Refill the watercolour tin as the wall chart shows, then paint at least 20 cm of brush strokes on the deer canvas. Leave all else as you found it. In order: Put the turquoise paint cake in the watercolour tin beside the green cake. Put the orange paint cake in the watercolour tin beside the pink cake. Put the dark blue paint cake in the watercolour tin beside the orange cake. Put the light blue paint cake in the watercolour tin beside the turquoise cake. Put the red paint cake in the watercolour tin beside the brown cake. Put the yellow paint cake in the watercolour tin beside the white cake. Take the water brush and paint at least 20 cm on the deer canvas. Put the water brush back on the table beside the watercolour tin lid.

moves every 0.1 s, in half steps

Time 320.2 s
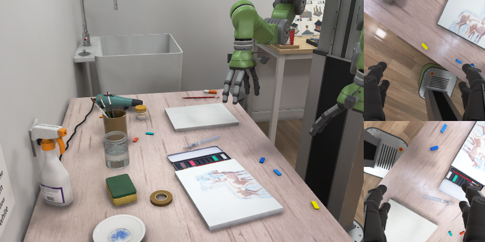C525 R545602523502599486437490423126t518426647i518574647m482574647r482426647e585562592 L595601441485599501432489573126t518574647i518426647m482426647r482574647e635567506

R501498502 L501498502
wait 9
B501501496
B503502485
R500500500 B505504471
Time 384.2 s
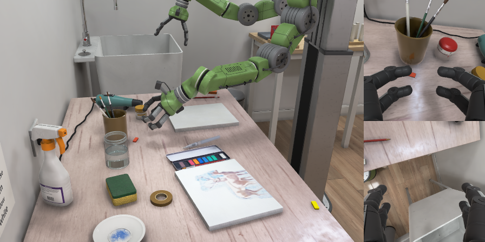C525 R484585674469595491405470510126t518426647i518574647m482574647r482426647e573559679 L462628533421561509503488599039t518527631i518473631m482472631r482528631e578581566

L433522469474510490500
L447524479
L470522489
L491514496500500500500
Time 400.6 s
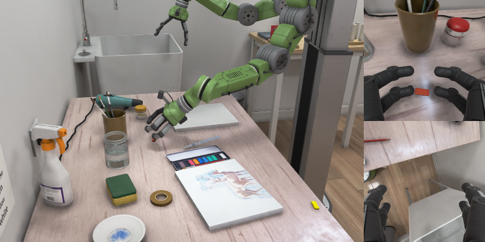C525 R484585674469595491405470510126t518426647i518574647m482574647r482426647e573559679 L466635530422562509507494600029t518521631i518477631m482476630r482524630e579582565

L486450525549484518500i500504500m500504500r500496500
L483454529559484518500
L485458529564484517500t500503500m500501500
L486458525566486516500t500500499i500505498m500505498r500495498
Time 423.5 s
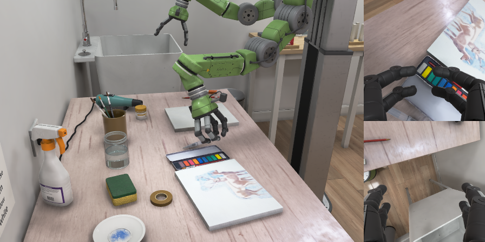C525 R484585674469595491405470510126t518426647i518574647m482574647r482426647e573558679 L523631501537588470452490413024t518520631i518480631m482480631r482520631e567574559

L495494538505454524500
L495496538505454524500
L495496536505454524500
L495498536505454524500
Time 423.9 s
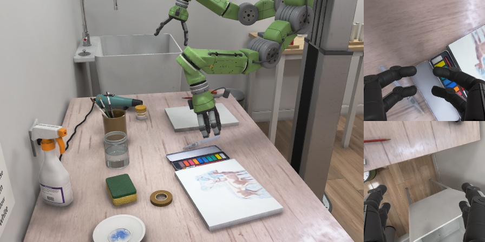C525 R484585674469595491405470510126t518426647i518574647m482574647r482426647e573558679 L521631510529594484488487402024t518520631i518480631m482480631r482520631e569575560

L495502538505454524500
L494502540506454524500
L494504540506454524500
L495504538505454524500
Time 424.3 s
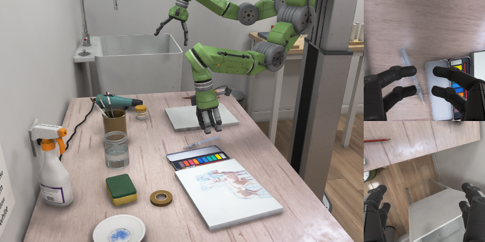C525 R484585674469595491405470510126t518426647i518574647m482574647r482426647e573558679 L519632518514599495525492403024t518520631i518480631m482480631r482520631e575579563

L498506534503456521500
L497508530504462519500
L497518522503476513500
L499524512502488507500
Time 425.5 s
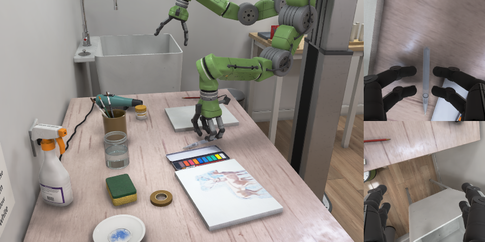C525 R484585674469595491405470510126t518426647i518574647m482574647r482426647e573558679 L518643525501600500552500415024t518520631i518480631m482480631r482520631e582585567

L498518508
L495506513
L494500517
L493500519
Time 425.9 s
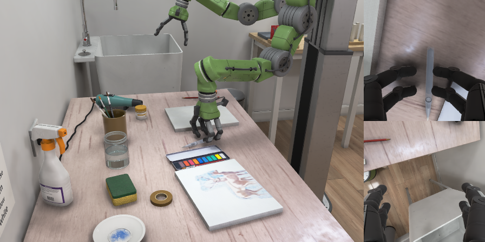C525 R484585674469595491405470510126t518426647i518574647m482574647r482426647e573558679 L517645528500600500552500415024t518520631i518480631m482480631r482520631e582585568

L491500518
L492498517
L496498509
L499498504
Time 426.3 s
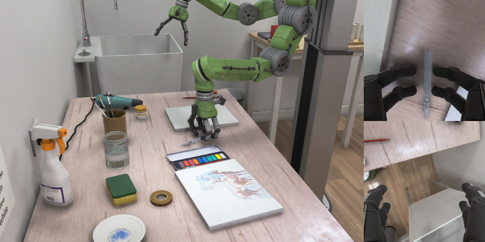C525 R484585674469595491405470510126t518426647i518574647m482574647r482426647e573558679 L515645531500600500552500415024t518520631i518480631m482480631r482520631e582585568

hold
hold
hold
hold
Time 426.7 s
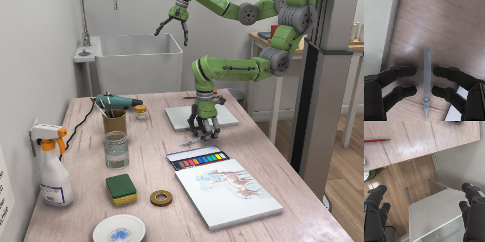C525 R484585674469595491405470510126t518426647i518574647m482574647r482426647e573558679 L515645531500600500552500415024t518520631i518480631m482480631r482520631e582585568

hold
L505508497500498500500
L507516496500496502500
L505510497
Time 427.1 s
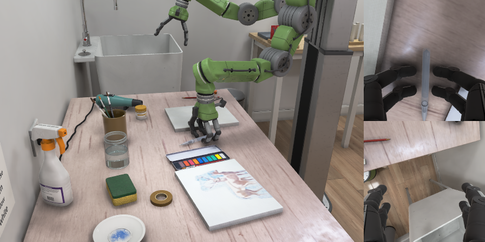C525 R484585674469595491405470510126t518426647i518574647m482574647r482426647e573558679 L516647530500600500554500416024t518520631i518480631m482480631r482520631e583586569

hold
hold
Lt500495500i500505500m500505500r500495500
hold
Li500505500m500505500r500495500
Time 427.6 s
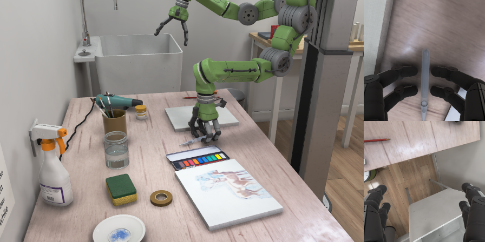C525 R484585674469595491405470510126t518426647i518574647m482574647r482426647e573558679 L516647530500600500554500416017t518516631i518483631m482483631r482517631e583586569

L502500500t500497500i500505500m500505500r500495500
Li500505500m500505500r500495500
Lt500497500i500505500m500505500r500495500
L502500500t500497500i500505500m500500499r500500499
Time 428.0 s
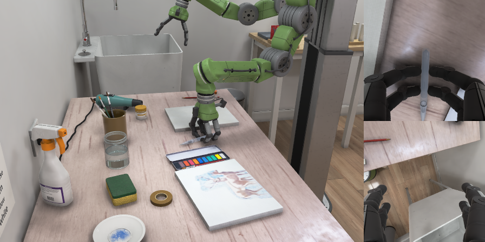C525 R484585674469595491405470510126t518426647i518574647m482574647r482426647e573558679 L516647530500600500554500416010t518514631i518488631m482487631r482513631e583586569

Lt500499499i500503498m500503498r500496498
Lt500496497i500508495m500509495r500491495
Lt500493494i500513491m500514492r500486492
Lt500492495i500513492m500514492r500486492
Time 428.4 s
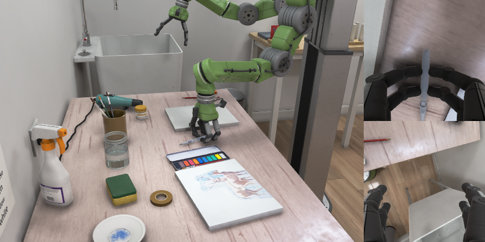C525 R484585674469595491405470510126t518426647i518574647m482574647r482426647e573558679 L516647530500600500554500416007t518513630i518490630m482488630r482512630e583586569

hold
Lt500493496
hold
Li500511494
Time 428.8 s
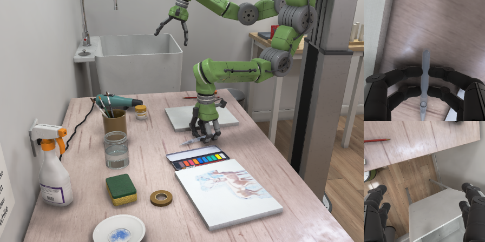C525 R484585674469595491405470510126t518426647i518574647m482574647r482426647e573558679 L516647530500600500554500416006t518512629i518490629m482489630r482512630e583586569

L502492500499506496500
L500478500496516491500
L499464498491528487500
L499456494490540483500
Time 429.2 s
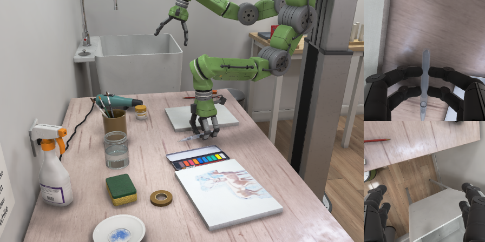C525 R484585674469595491405470510126t518426647i518574647m482574647r482426647e573558679 L516643530505600496543494410006t518512629i518490629m482489630r482512630e580585568

L502456484489546479500
L503462470487548476500
L504468460487548476500
L503470453487548476500
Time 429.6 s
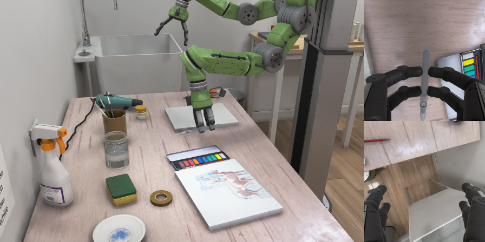C525 R484585674469595491405470510126t518426647i518574647m482574647r482426647e573558679 L516635523518597483507482402006t518512629i518490629m482489630r482512630e574581567

L505472452487550478500
L505474452487550478500
L507474452485548478500
L507474454485548478500
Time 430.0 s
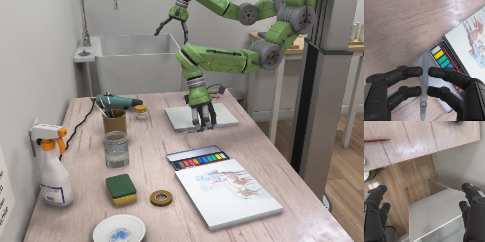C525 R484585674469595491405470510126t518426647i518574647m482574647r482426647e573558679 L517629512525591466467475409006t518512629i518490629m482489630r482512630e572578566

L505478452487548476500
L505480452487548476500
L506480450487550478500
L508482449487550478500
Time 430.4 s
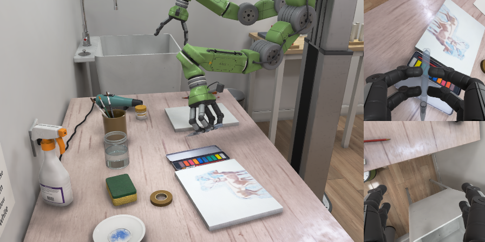C525 R484585674469595491405470510126t518426647i518574647m482574647r482426647e573558679 L518624500524582448432476431006t518512629i518490629m482489630r482512630e573578566

L509482447487548478500
L508484449487548478500
L509486447484548480500
L509488447484550480500
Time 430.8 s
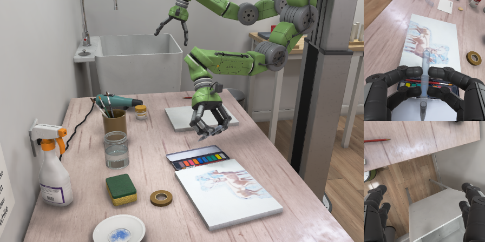C525 R484585674469595491405470510126t518426647i518574647m482574647r482426647e573558679 L520621488515573433408485463006t518512629i518490629m482489630r482512630e578580566

L508488449487548478500
L509490453489546479500
L507498461489536485500
L506510475492522492500
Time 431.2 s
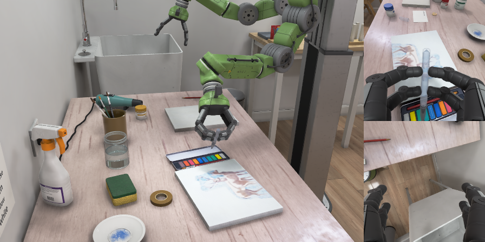C525 R484585674469595491405470510126t518426647i518574647m482574647r482426647e573558679 L521619477502566425400498496006t518512629i518490629m482489630r482512630e583582567

L505514489497512495500
hold
hold
hold
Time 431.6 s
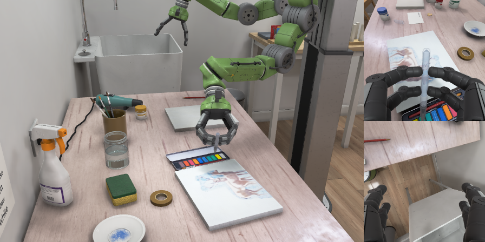C525 R484585674469595491405470510126t518426647i518574647m482574647r482426647e573558679 L521621475499565424400500501006t518512629i518490629m482489630r482512630e584582567

L500508498
L501518496
L503522495
L503518495
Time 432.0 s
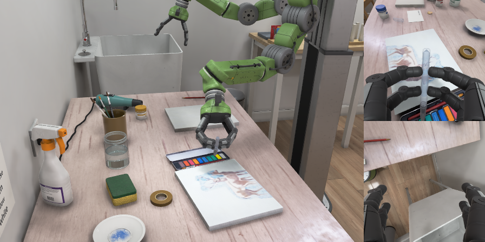C525 R484585674469595491405470510126t518426647i518574647m482574647r482426647e573558679 L521625474500565424400500501006t518512629i518490629m482489630r482512630e584583567

L501510502
L497502512
L496500516
L497498514
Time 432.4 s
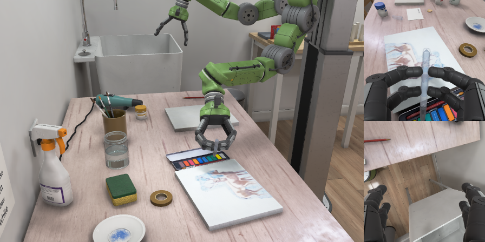C525 R484585674469595491405470510126t518426647i518574647m482574647r482426647e573558679 L520626476499565424400500501007t518512630i518490629m482489629r482512630e584583567

L501498504
L504498493498500501500
L508500485
L507500487
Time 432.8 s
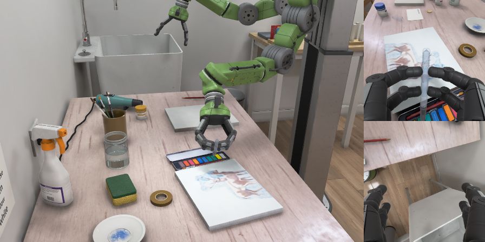C525 R484585674469595491405470510126t518426647i518574647m482574647r482426647e573558679 L521626475499564423400500501007t518512630i518490629m482489629r482512629e584583567

L502498499
L498498510
L496498516
L497498514
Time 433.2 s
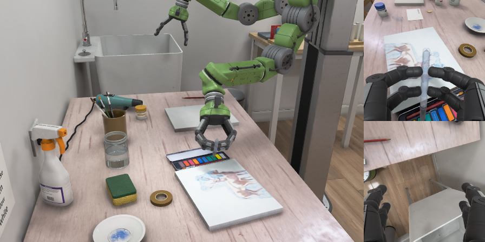C525 R484585674469595491405470510126t518426647i518574647m482574647r482426647e573558679 L520626476499564423400500501007t518512630i518490629m482489629r482512629e584583568

L501498502
L506500491
L508500485m500512494r500486492
L507498487
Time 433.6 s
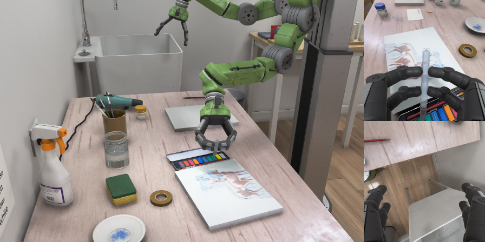C525 R484585674469595491405470510126t518426647i518574647m482574647r482426647e573558679 L521626475499564423400500501007t518512630i518490629m482489629r482512629e584583567

L502498499
L498498510
L496500516
L496500516
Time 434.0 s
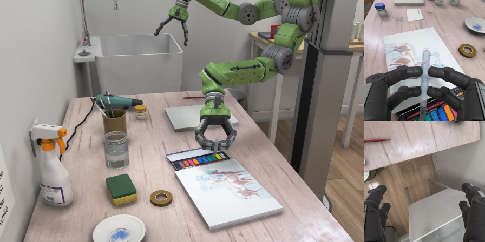C525 R484585674469595491405470510126t518426647i518574647m482574647r482426647e573558679 L520626476499564423400500501007t518512630i518490629m482489629r482512629e584583568

L501498504
L504498491
L508498485
L507500487
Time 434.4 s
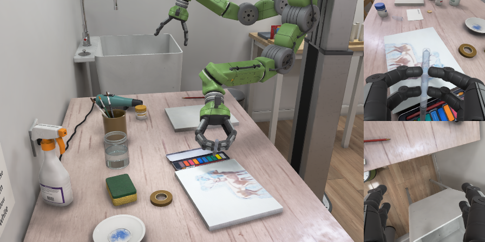C525 R484585674469595491405470510126t518426647i518574647m482574647r482426647e573558679 L521626475499564423400500501007t518512630i518490629m482489629r482512629e584583567

L502500499
L498498510
L496498516
L497498514
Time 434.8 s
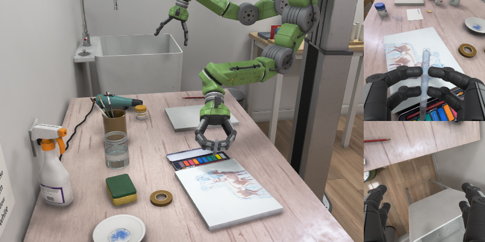C525 R484585674469595491405470510126t518426647i518574647m482574647r482426647e573558679 L520626476499564423400500501007t518512630i518490629m482489629r482512629e584583568

L501498502
L506500491
L508500485
L507498487
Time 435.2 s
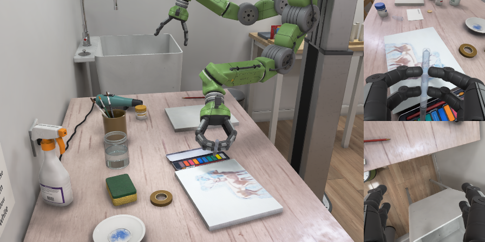C525 R484585674469595491405470510126t518426647i518574647m482574647r482426647e573558679 L521626475499564423400500501007t518512630i518490629m482489629r482512629e584583567

L504498493
hold
hold
L501498506
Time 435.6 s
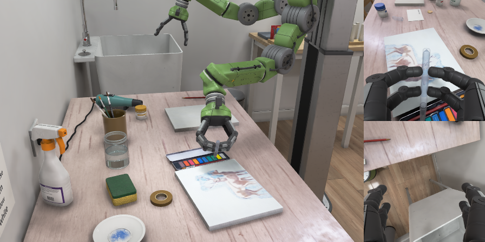C525 R484585674469595491405470510126t518426647i518574647m482574647r482426647e573558679 L521626474499564424400500501007t518512630i518490629m482489629r482512629e584583567

L497498512
L496500516
L496500516
L501498504
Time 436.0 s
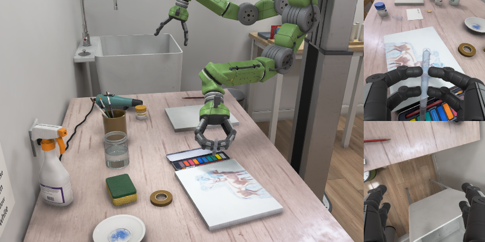C525 R484585674469595491405470510126t518426647i518574647m482574647r482426647e573558679 L520626476499564423400500501007t518512630i518490629m482489629r482511629e584583568

L506498491
L508498485
L507498487
L503486495
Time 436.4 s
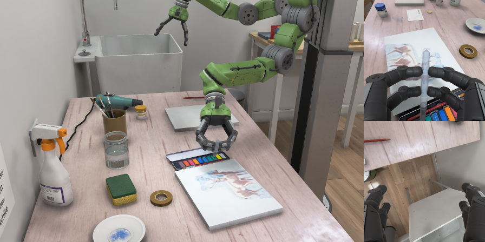C525 R484585674469595491405470510126t518426647i518574647m482574647r482426647e573558679 L521626474499564423400500501007t518512630i518490629m482489629r482512629e584583567

L500472502t500492495m500512495r500487493
L502460499
L505458487
L511472462
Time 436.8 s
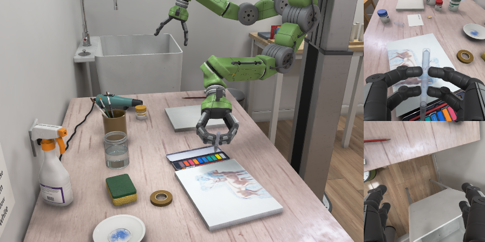C525 R484585674469595491405470510126t518426647i518574647m482574647r482426647e573558679 L521619473499564423400500501006t518512629i518490629m482489630r482512630e584582567

L517488436
L519500430
L517506440
L514508452
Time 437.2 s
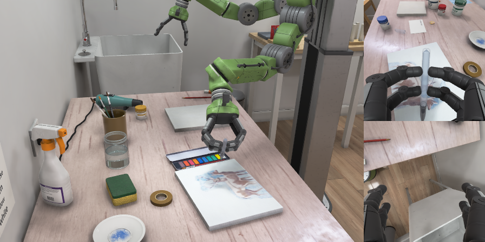C525 R484585674469595491405470510126t518426647i518574647m482574647r482426647e573558679 L525618459499564423400500501006t518512629i518490629m482489630r482512630e581580560

L511504464
L507502481
hold
hold
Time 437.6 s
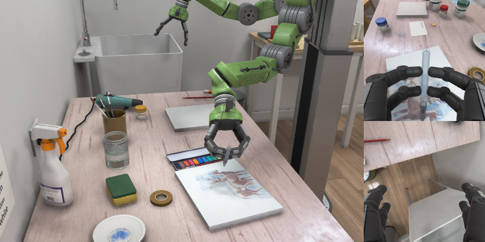C525 R484585674469595491405470510126t518426647i518574647m482574647r482426647e573558679 L526620454499564423400500501006t518512629i518490629m482489630r482512630e580580557

hold
hold
L502508500
L505518497
L507520489
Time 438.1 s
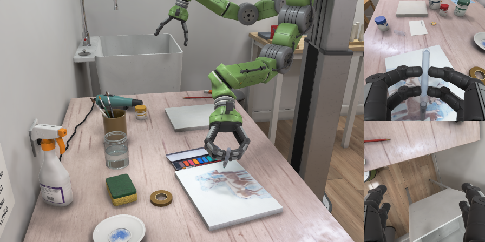C525 R484585674469595491405470510126t518426647i518574647m482574647r482426647e573558679 L526622453499564423400500501006t518512629i518490629m482489630r482512630e580580557

L511514480
L516506467
L519500457
L521500454
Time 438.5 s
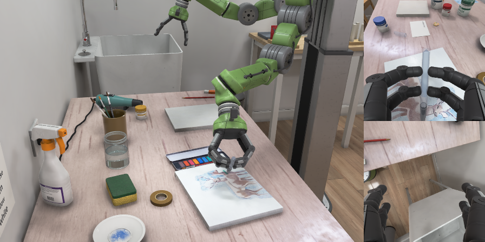C525 R484585674469595491405470510126t518426647i518574647m482574647r482426647e573558679 L528624447499564423400500501006t518512629i518490630m482489630r482512629e579579553

L520500451
L520498451
L522498452
L522498452
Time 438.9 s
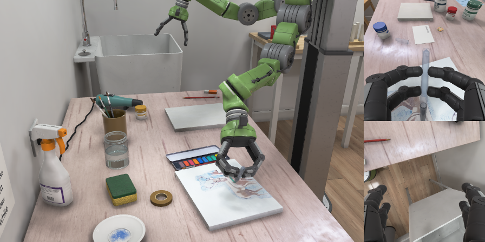C525 R484585674469595491405470510126t518426647i518574647m482574647r482426647e573558679 L533624435499565424400500501006t518512630i518490630m482489630r482512629e578576546

L520498451
L520498451
L520498451
L521498454
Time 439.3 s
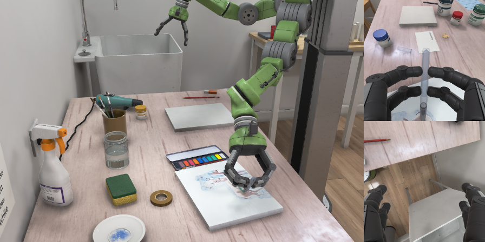C525 R484585674469595491405470510126t518426647i518574647m482574647r482426647e573558679 L536624425499565424400500501006t518512630i518490630m482489630r482512629e577572538

L523494456
L524484469
L526474486
L525484506
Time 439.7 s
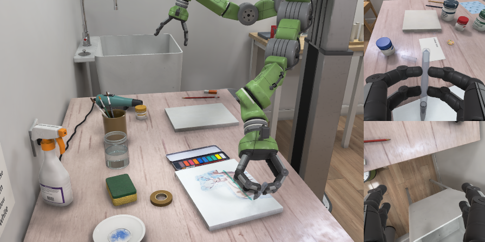C525 R484585674469595491405470510126t518426647i518574647m482574647r482426647e573558679 L542622417499564424400500501006t518512629i518490630m482489630r482512630e577569533

L522500518t500493495i500512493m500513493r500487493
L511510521
L499514522
L490510533
